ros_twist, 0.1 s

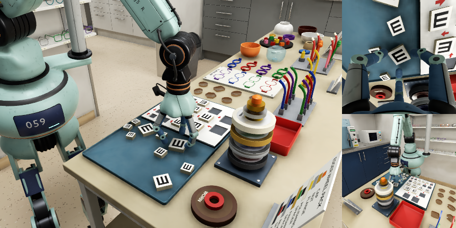R 423 292 38, 0 -1 -100, 40 92 -1, 57, tips 0 -37 147, 31 18 147, -32 18 147. Base. Camera 905 -59 485, -70 48 -52, 57 82 -2

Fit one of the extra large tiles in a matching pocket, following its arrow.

twist: {linear: {x: 0.000, y: 0.000, z: 0.000}, angular: {x: 0.00, y: 0.00, z: 0.00}}
gripper: {position: 0.057}
thumb: {thumb_x: 0.000, thumb_y: 0.000, thumb_z: 0.000}
index: {index_x: 0.000, index_y: 0.000, index_z: 0.000}
middle: {middle_x: 0.000, middle_y: 0.000, middle_z: 0.000}
cmd_vel: {linear: {x: 0.000, y: 0.000}, angular: {z: 0.00}}
